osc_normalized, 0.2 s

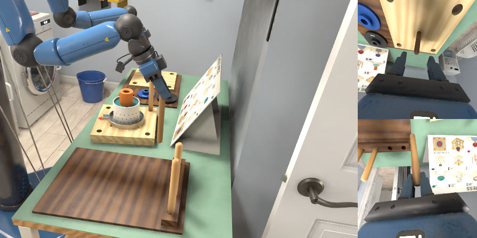R 582 -283 269, 50 0 -87, 0 100 0, 19. L 531 406 168, 49 -9 -86, 17 98 0, 55. Base. Camera 529 -1092 664, 11 85 -51, 99 -8 9

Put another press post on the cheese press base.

[-0.115, 0.273, -0.014, 0.000, 0.000, 0.000, 1.00, 0.000, 0.000, 0.000, 0.000, 0.000, 0.000, -0.17, 0.000, 0.000, 0.000]
